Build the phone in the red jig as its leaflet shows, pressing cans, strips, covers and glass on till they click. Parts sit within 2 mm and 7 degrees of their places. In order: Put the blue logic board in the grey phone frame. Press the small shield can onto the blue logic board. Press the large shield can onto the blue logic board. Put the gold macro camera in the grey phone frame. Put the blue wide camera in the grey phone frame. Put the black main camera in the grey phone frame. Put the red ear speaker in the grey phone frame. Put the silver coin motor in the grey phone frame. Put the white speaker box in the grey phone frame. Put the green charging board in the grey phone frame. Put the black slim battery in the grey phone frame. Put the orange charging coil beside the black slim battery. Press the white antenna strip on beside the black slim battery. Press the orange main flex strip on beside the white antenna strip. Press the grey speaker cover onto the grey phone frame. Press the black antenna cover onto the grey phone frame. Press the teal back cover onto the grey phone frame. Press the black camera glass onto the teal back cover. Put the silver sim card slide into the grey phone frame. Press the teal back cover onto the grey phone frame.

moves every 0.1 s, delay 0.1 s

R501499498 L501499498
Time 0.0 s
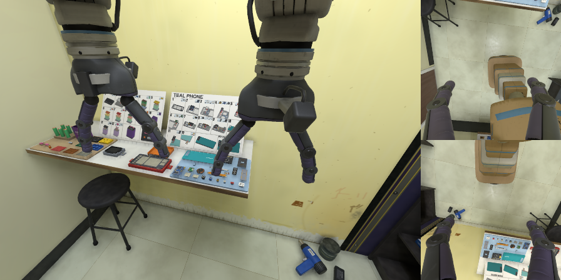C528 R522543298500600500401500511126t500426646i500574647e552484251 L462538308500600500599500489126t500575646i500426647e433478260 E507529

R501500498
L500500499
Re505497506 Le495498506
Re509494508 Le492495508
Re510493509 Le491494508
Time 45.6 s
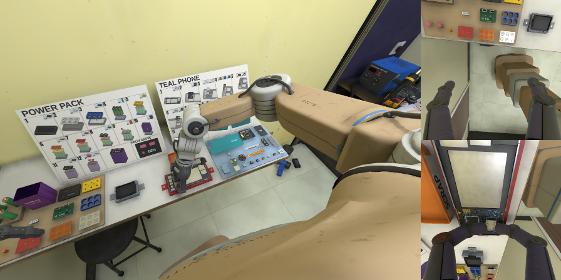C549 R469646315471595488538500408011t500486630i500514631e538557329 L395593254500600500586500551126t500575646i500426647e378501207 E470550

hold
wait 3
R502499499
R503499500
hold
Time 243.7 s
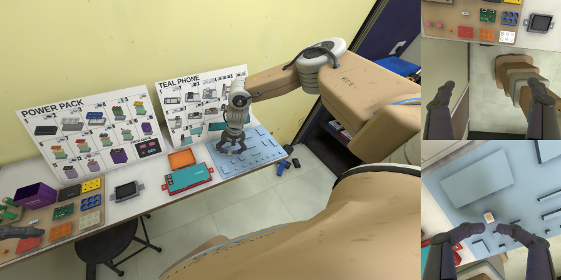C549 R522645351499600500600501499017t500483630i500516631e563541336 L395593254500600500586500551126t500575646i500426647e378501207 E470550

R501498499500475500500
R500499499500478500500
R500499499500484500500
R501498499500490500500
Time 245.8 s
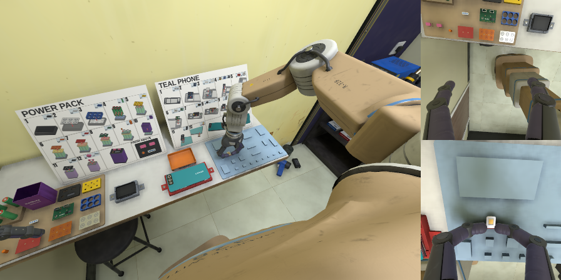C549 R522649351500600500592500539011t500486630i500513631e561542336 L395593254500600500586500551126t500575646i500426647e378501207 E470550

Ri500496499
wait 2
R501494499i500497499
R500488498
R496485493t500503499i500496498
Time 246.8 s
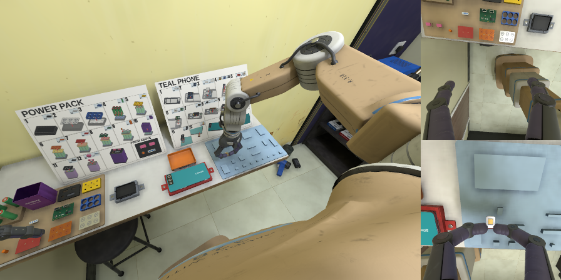C549 R518643345499600500592500539008t500487629i500511630e560538336 L395593254500600500586500551126t500575646i500426647e378501207 E470550

R470498452500501499500
R471502453
R474505459
R482509471
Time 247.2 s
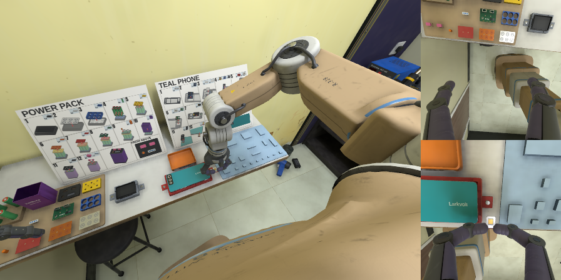C549 R505642324500600501592499538007t500488629i500511630e547541335 L395593254500600500586500551126t500575646i500426647e378501207 E470550

R490511482499500501500
R496507491
hold
hold
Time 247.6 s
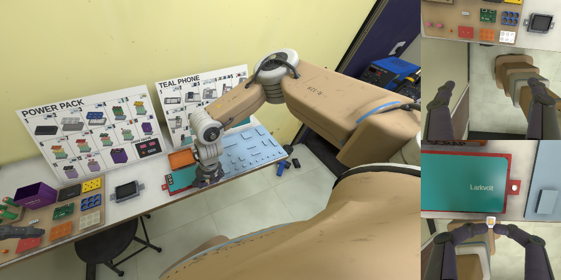C549 R499647315500600500593500538007t500488629i500511630e540545332 L395593254500600500586500551126t500575646i500426647e378501207 E470550

R501499500
hold
R501501500
R502502501501500501500
R502502501501499502500
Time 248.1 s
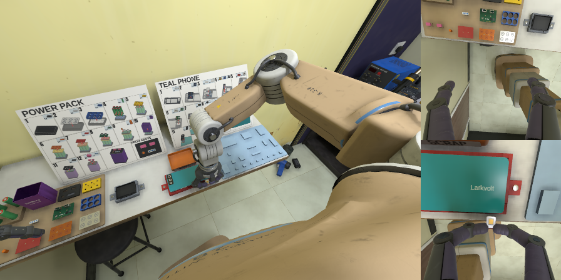C549 R499647316500600500592500538006t500488629i500511630e540546332 L395593254500600500586500551126t500575646i500426647e378501207 E470550

R501501501501499502500
R501500502
R500500503
R499499503
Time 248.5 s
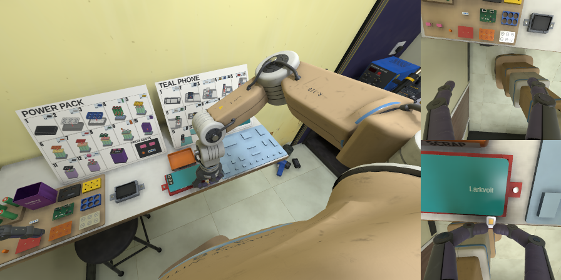C549 R499648316498600501592502539006t500488629i500511630e541546333 L395593254500600500586500551126t500575646i500426647e378501207 E470550

hold
R500499501
hold
R501500501
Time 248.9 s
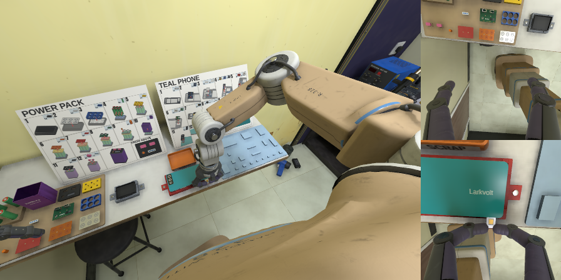C549 R499648317498600501592502539006t500488629i500511630e541546332 L395593254500600500586500551126t500575646i500426647e378501207 E470550

hold
R501500501
hold
R501500500
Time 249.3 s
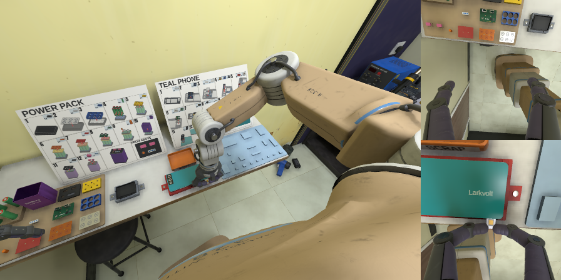C549 R499649318498600501592502539006t500488629i500510630e541547333 L395593254500600500586500551126t500575646i500426647e378501207 E470550

R501500499
hold
hold
hold
hold
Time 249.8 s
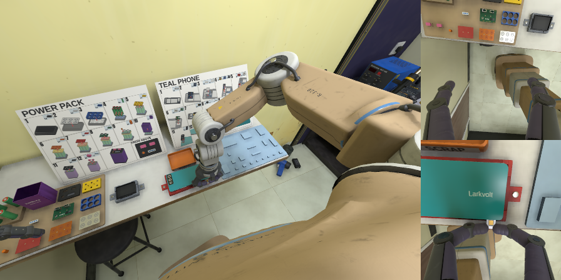C549 R499649318498600501592502539006t500488629i500510630e541547332 L395593254500600500586500551126t500575646i500426647e378501207 E470550

R501500499
hold
hold
R501499500
R501499501
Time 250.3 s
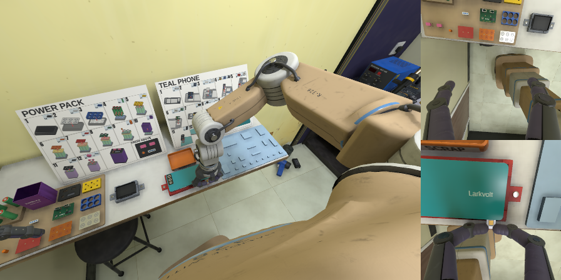C549 R499649318498600501592502539006t500488629i500510630e541547332 L395593254500600500586500551126t500575646i500426647e378501207 E470550

hold
R501499501
R501499501
hold
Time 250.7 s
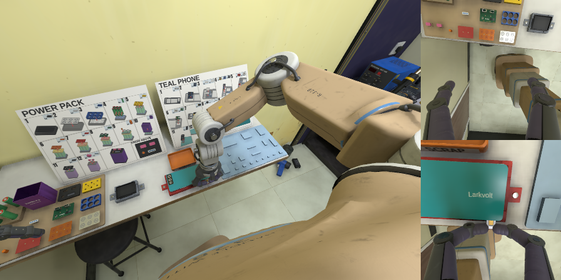C549 R499649318498600501592502539006t500488629i500510630e541547332 L395593254500600500586500551126t500575646i500426647e378501207 E470550

hold
R502499497
R503500494501500501500
R503500493
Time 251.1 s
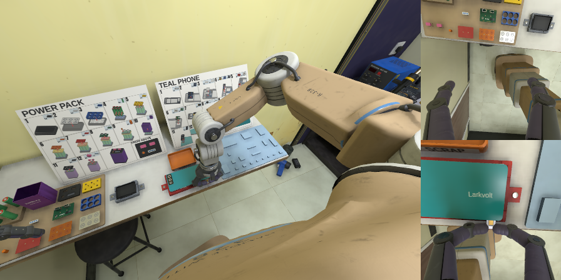C549 R499649318497600502592502539006t500488629i500510630e541547332 L395593254500600500586500551126t500575646i500426647e378501207 E470550

R503499495
R502496496
R501494498
R501494499
